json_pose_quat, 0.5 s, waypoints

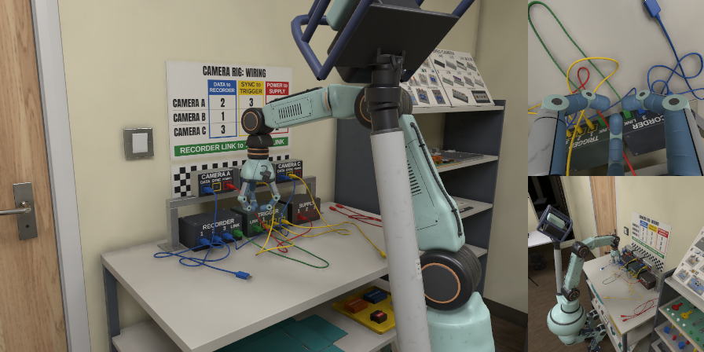R 464 119 979, 0 4 -100, 79 62 2, 19, tips 0 -17 133, 15 8 133, -15 9 132. Base. Camera -403 773 1296, 77 -61 -20, -62 -79 0
{"arm": {"position": [0.464, 0.119, 0.979], "rotation": [0.010, -0.438, -0.899, -0.017], "gripper": 0.019, "thumb": [0.000, -0.017, 0.133], "index": [0.015, 0.008, 0.133], "middle": [-0.015, 0.009, 0.132]}, "base": [0.000, 0.000, 0.000]}

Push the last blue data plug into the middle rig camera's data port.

{"arm": {"position": [0.434, 0.161, 0.953], "rotation": [0.107, -0.147, -0.983, 0.015], "index": [0.014, 0.008, 0.133], "middle": [-0.015, 0.008, 0.133]}}
